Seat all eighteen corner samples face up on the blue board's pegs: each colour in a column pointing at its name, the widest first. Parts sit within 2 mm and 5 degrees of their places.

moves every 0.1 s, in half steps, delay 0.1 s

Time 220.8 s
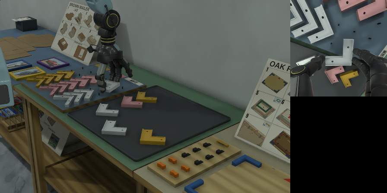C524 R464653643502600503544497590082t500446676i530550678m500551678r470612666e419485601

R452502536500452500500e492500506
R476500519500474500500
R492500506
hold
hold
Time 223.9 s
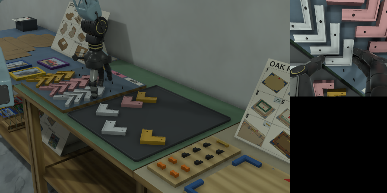C524 R452661647501600503515497599084t500445676i530551678m500553678r470612666e419488605

R502472499500502500500t500498500i500503500m500502500r500504498
R502464495500512500500r500508495
R502464490500526500500r500509494
R504470479500546500500r500507494
R507478471500566500500r500504496
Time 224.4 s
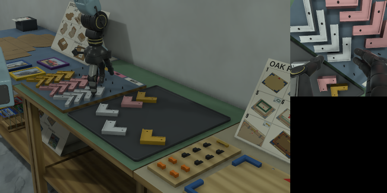C524 R453654646501600503523497597088t500443676i530554678m500555678r470620661e416484602

R508488464500588500500r500503497
R510496458498602501500e456496519
R511498454498610501500e454502524
R512500453500614500500
R512502451499614498500
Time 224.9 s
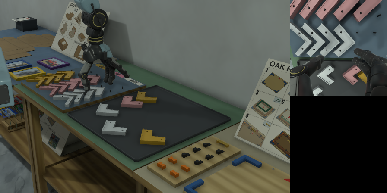C524 R455651637502600501585497553088t500443676i530555678m500555678r470624657e407481604

R514504452497614499500
R511506454498614501500
R512508453500614500500
R513510451499614498500e470524532
R513512451497614499500e472530536
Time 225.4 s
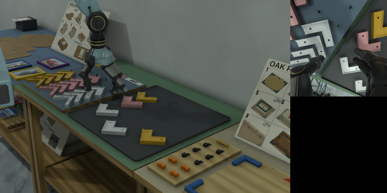C524 R458652625502600499590498456089t500443676i530555678m500555678r470624657e399484609

R511512454498612501500e478532536
R513512455500608500500e486530532
R512510458499596498500
R509510466499580498500
R507506475500558500500
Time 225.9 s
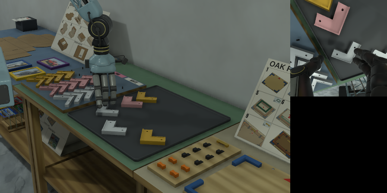C524 R461655613500600497514497401089t500443676i530555678m500555678r470624657e395491617

R505504482500538500500
R503502492500518500500
R499502498
hold
hold
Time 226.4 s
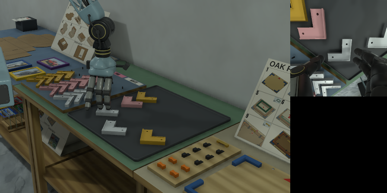C524 R462656609500600497483497401089t500443676i530555678m500555678r470624657e395493619

hold
R500514496
R501526493
R503532492
R502526495
R499522498
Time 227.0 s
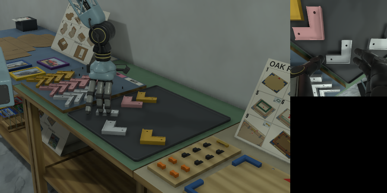C524 R462660608500600497484497401089t500443676i530555678m500555678r470624657e398495620

R500516500
R500510500e500512509
R500506500e497508508
Re498506505
hold
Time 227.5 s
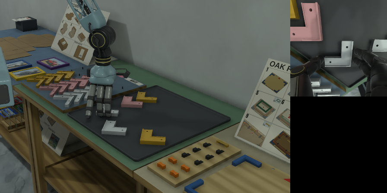C524 R462664608500600498484498401089t500443676i530555678m500555678r470624657e400498622

Rt500499500
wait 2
Rt500503500i500497500m500497500
Rt500502500i500499500m500499500
Rt500505500i500496500m500496500r500497503
R499504498t500510500i500493500m500493500r500493506
Rt500512500i500492500m500492500r500493506
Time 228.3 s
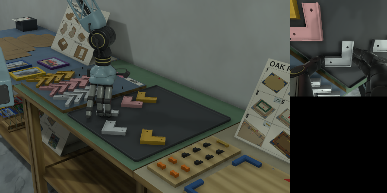C524 R462664608500600498484498401085t500444676i530552678m500552678r470623658e400498621

Rt500512499i500493499m500492499r500492506
Rm500494499r500492506
Rt500508500i500496500m500495500r500492506
Rt500506500i500498500m500497500r500492505
Rt500505500i500499500m500498500r500493504
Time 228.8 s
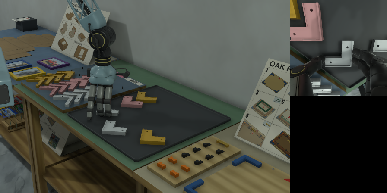C524 R462664608500600498484498401081t500446676i530549678m500551678r470611668e401498621

Rt500504500m500498500r500497502
R499500498t500503500i500499500m500499500r500502499
R499492498i500499500r500505496
R499480498m500498500r500506496
R499468503498494501500i500498500m500497500
R501460508498484501500t500504500
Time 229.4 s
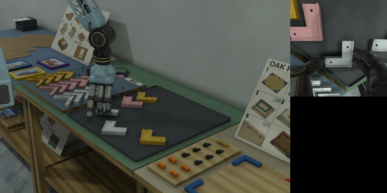C524 R462662608500600498484498401082t500446676i530550678m500551678r470610668e399497621

R502462519500464500500r500499500
R505464531500442500500
R507470541500422500500
R507478551500406500500e499480483
R506486559500394500500e510484483
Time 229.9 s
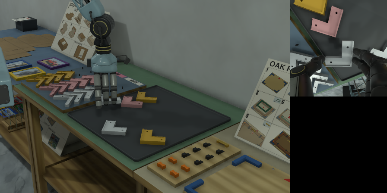C524 R463653614501600497522497402082t500446676i530550678m500551678r470611667e396490616

R507492560500388500500r500501500e522484480
R509496561502386499500t500503500e532486478
R509498561502386499500r500501500
R509500561502386499500
R507502560502384499500
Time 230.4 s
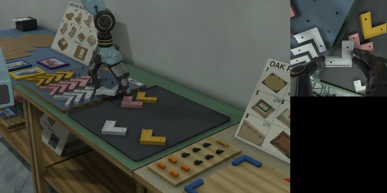C524 R465651629503600499593497464082t500446676i530550678m500551678r470613666e401486612

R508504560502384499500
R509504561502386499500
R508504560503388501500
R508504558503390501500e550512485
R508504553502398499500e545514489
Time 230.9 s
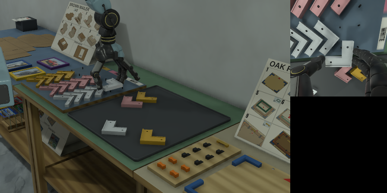C524 R467652645503600502579497561082t500446676i530550678m500551678r470613666e413487607

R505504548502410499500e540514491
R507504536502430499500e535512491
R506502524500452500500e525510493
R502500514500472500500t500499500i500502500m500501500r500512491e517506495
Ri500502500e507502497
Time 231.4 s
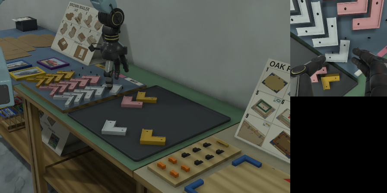C524 R469654655501600503520497598077t500449676i530549678m500549678r470613666e422490605

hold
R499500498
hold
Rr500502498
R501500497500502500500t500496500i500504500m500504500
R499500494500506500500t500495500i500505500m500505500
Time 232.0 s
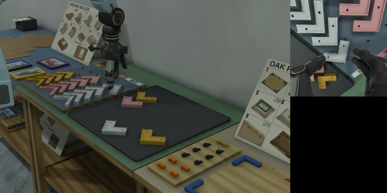C524 R469653656500600503515496599079t500448676i530550678m500550678r470623659e423490604

R500500489500512500500r500503497
R499498483500518500500
R499498483500518500500
R499500487500514500500
hold
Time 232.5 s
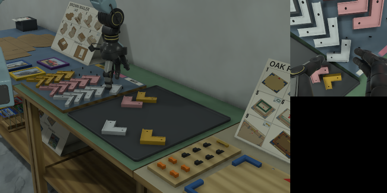C524 R469653653501600504527496596088t500443676i530555678m500555678r470622659e422489604

hold
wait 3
R501512502
R502524504
R502532504
R501528502
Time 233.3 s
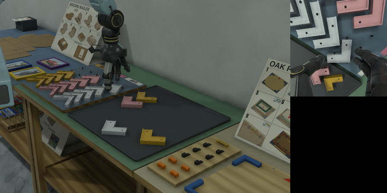C524 R469656653501600503528497596088t500443676i530555678m500555678r470622659e422491605

R499520498
R500514500
R500512500
R500510500
hold
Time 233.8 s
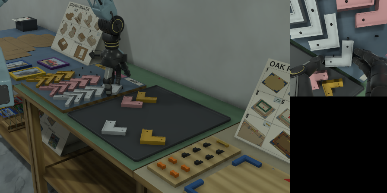C524 R469661653501600503528497596088t500443676i530555678m500555678r470622659e424494607

R500506500500500500500
hold
hold
hold
Rt500504500i500496500m500497500r500502498
R499506498t500503500i500498500m500498500
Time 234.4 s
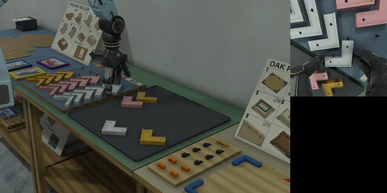C524 R469661654501600502528498596089t500443676i530555678m500555678r470622659e424495608

Rt500507500i500496500m500496500r500500499
Rt500511500i500493500m500493500r500497503
Rt500513500i500492500m500492500r500494505
Rt500513500i500493500m500492500r500493505
Rt500509500i500498500m500496500r500492506
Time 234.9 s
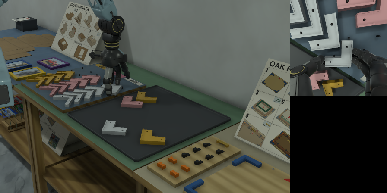C524 R469661653500600502528498596082t500445676i530548678m500550678r470617664e424495608

Rt500508500i500499500m500497500
Rt500506500i500500499m500498500
Rm500499500r500503498
R501504502t500505500i500501500r500505496
R501500502r500506495
R501494502r500505496
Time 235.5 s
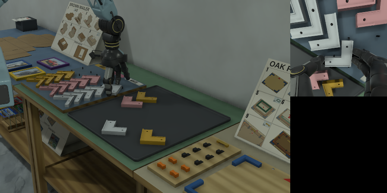C524 R469661653500600502528498596082t500445675i530549678m500550678r470612667e424495608

R500486500t500506500i500498500
R499480498m500496500r500504497
R499476498
R500476500t500504500m500497500
R500476500
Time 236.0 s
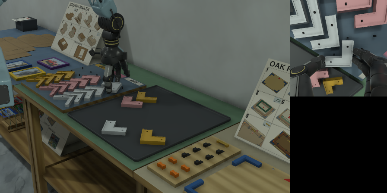C524 R469658653501600503528497596082t500447676i530550678m500551678r470614666e423492606

R500482500t500503500i500498500r500503498
R500488500r500503497
Rr500503497
Rr500502499
Rr500497502
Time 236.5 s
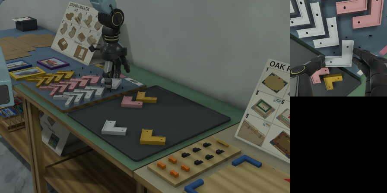C524 R469654653501600503528497596082t500446676i530550678m500551678r470616664e422490605

hold
hold
hold
R501500502500498500500
R500498504500494500500
R500496511500488500500
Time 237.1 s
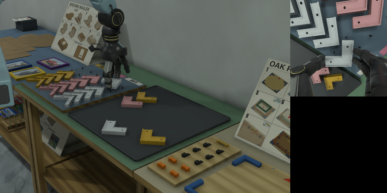C524 R469654654501600503528497596082t500446676i530550678m500551678r470613666e422490605

R501494513498482501500
R501496513498484501500
R501498508500490500500
R499500503500496500500
R500500500500498500500
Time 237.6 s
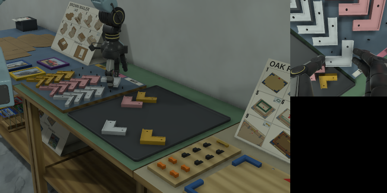C524 R469653656500600502517498599082t500446676i530550678m500551678r470613666e422490605

hold
hold
hold
R489506500
R477514501
R472518501
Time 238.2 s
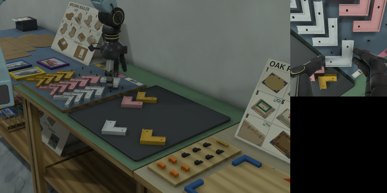C524 R468654656500600502516498599082t500446676i530550678m500551678r470613666e422491605

R478518501
R489516500500498500500
R496514500
R500512500
R500512500
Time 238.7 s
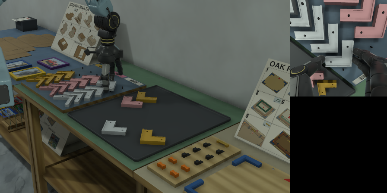C524 R464658657500600502515498599082t500446676i530550678m500551678r470613666e422492607

R500512500
R500510500
R500508500
hold
hold
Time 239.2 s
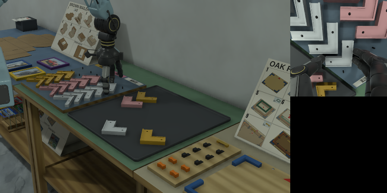C524 R464661657500600502515498599082t500446676i530550678m500551678r470613666e423494608

R499500498
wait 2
R500502500i500499500
Rt500501500m500499500
Rt500499500i500501500m500501500
hold
R499500498t500499500i500501500m500501500
R499496498t500498500i500502500m500501500
R500484500t500496500i500503500m500503500
R502472499500502500500
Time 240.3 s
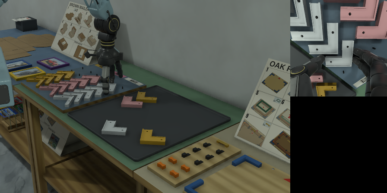C524 R464661657500600502515498599084t500445676i530552678m500553678r470613666e422494608

R502464490500512500500t500498500i500502500m500501500r500504497
R503464477500526500500r500507494e475470487
R504468455500546500500i500501500r500509493
R504476435500566500500r500507494
R509486415500588500500r500505496
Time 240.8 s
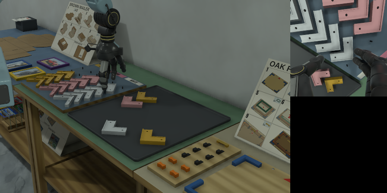C524 R464653652501600502532498595089t500443676i530554678m500555678r470619661e418488605

R511494404498602501500
R511500395498610501500
R511500390497614499500e477488497
R511500389497616499500e478490501
R510502391498616501500e486496502
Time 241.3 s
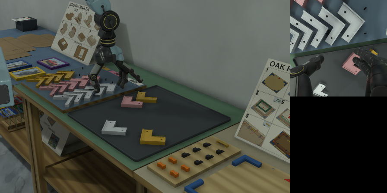C524 R467651628502600501594498534089t500443676i530555678m500555678r470625657e413482602

R512506392498614501500
R513508390497614499500
R511508390497614499500
R511510390497614499500
R512512392497612499500e522514506
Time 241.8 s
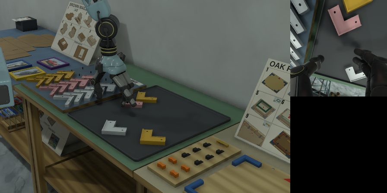C524 R469653600501600498578498437089t500443676i530555678m500555678r470625657e413482601

R510512398497608499500e525518507
R509510409499596498500e526518504
R508508422500580500500e526518504
R506506443500558500500
R506504463498536501500
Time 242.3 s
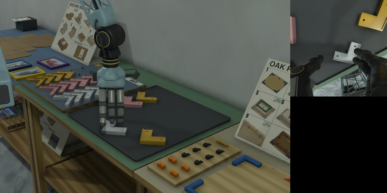C524 R472655576500600498500498400089t500443676i530555678m500555678r470625657e420485601

R501502482497518499500
hold
hold
hold
hold
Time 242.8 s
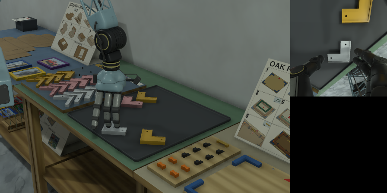C524 R472656571500600497482497402089t500443676i530555678m500555678r470625657e422487601

R498516496
R496530495
R496536495
R499528498
R499520498
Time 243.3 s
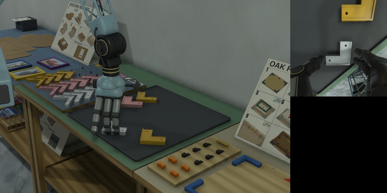C524 R472661570500600497482496402089t500443676i530555678m500555678r470625657e426489602

R500516500
R500512500
R500508500
hold
hold
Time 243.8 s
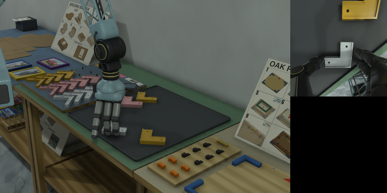C524 R472664570500600497483497402089t500443675i530555678m500555678r470625657e429491601

R500504500498500501500t500502501i500498500m500499500
Rt500504500i500496500m500496499
R500506500i500498500m500498499r500499501
Rt500508500i500495500m500496500r500494505
Rt500512500i500492500m500493500r500493506
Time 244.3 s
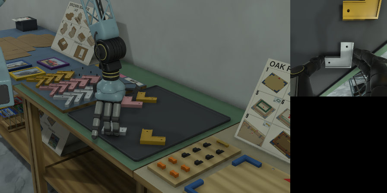C524 R472664570500600498483498402085t500444675i530552678m500552678r470624657e430491600

Rt500513500m500492500r500492506
Rt500511500m500494500r500492506
Rt500509500i500496500m500496500r500492506
Rt500507500i500498500m500497500r500492505
Rt500505500i500499500m500498500r500492505
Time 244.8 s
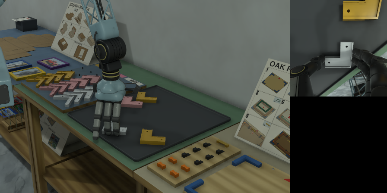C524 R472664571500600498483498402081t500446676i530549678m500550678r470612667e430491600

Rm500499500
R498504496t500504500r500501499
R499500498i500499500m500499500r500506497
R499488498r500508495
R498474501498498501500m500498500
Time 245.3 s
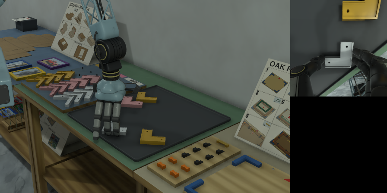C524 R472664570500600498483498402082t500446676i530550678m500551678r470611668e430491600

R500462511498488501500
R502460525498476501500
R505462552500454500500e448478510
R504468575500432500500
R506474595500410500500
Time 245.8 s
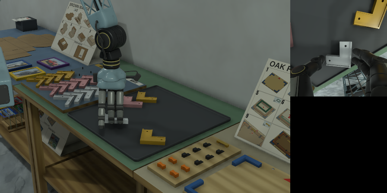C524 R472655577500600497506497400079t500448676i530549678m500550678r470614665e421486601

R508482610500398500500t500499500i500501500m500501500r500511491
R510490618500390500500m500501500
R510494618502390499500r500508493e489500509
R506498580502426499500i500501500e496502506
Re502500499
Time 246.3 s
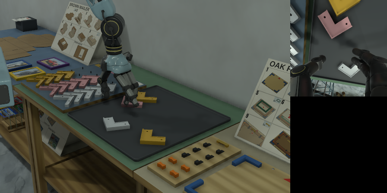C524 R475651605503600498582497443079t500448676i530550678m500550678r470624657e413483603

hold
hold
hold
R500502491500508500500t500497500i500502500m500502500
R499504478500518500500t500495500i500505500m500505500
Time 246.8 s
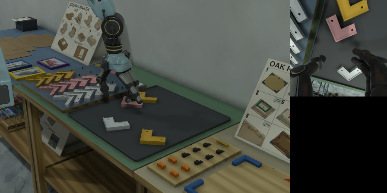C524 R475652607503600498585497447079t500448676i530550678m500550678r470624657e413484603

R495508459500534500500
R494510441500550500500
R493512423500564500500
R493512414500572500500
R494512415500570500500
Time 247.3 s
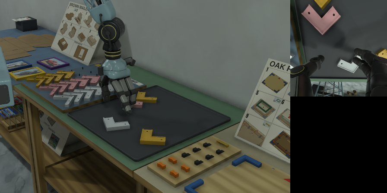C524 R473654593502600498557497418088t500444676i530555678m500555678r470624657e415484602

R495512428498560501500e519510498
R496510450498542501500e512510503
R497506468498528501500e509508505
R497502484500514500500e503504503
Re501502502
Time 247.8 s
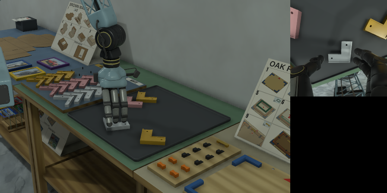C524 R472656579500600497519497402088t500444676i530555678m500555678r470624657e420485600

hold
hold
hold
R499514498
R498528496500498500500
R500534496
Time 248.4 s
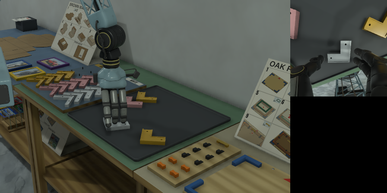C524 R472657579501600497519497402088t500444676i530555678m500555678r470624657e421486601

R501528497
R499520498
R500516500
R500512500
R500508500
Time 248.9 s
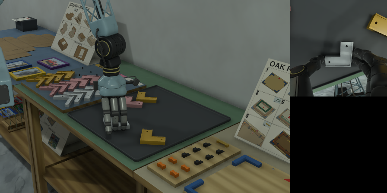C524 R472664578500600497520497402088t500444676i530555678m500555678r470624657e427489600

hold
Rt500499501
hold
hold
Rt500503500i500497500m500497500
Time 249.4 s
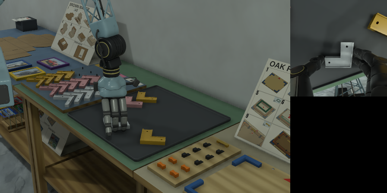C524 R472664578500600498520498402088t500444676i530555678m500555678r470624657e429489599

Rt500502500i500498500m500498500r500500501
Rt500506500i500496500m500496500r500497503
R499506498t500510500i500493500m500493500r500493506
Rt500512500i500492500m500492500r500493506
Rt500512499i500493499m500492499r500492506
